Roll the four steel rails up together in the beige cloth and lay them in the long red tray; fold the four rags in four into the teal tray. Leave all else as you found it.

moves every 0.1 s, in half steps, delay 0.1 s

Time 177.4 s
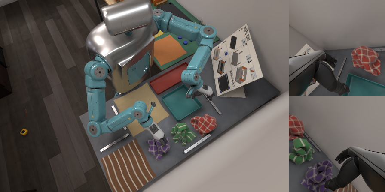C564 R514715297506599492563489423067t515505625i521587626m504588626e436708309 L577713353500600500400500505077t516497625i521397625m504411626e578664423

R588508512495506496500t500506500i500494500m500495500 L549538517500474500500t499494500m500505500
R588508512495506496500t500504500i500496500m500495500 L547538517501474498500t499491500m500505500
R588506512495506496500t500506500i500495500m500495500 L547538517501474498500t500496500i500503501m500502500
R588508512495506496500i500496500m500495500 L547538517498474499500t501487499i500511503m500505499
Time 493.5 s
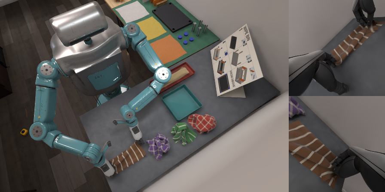C564 R441750260495599509553510416000t516546622i522557625m504554623e360692301 L476749305497600504447495585070t515496625i521410625m505411625e517687375

R473502535498500499500 L477502537
R473502535e464494506 L477502537
R472502534497500501500 L477500537
R472502534 L477500537
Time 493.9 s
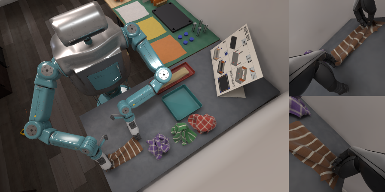C564 R436750268496600507553508416000t516546622i522557625m504554623e352692302 L471749313497600504447495585070t515496625i521410625m505411625e517688376

R472502537 L476502539m501497500e500502500
R473502535500500500500 L476502539
R472502534 L475500536
R472502534 L475502536i497505500
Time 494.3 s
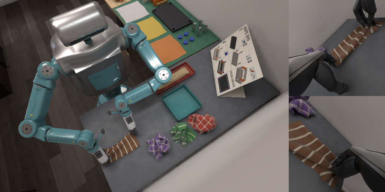C564 R431750276496600506553507416000t516546622i522557625m504554623e346692304 L466749320497600504447495585070t515496625i521410625m504411625e517690376

R474502534500502500500 L478502536
R483502520 L485500524
R493502507500500500500 Li497506500
hold
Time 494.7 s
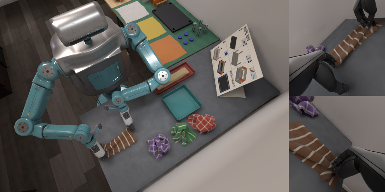C564 R427750281497600506553507415000t516546622i522557625m504554623e342692306 L462749326497600504447495585070t515496625i521410625m504411625e516691377

hold
R498492496 L502484497498500499500
R499480494 L506468490497500498500m502496500
R501474494 L508458486498500496500
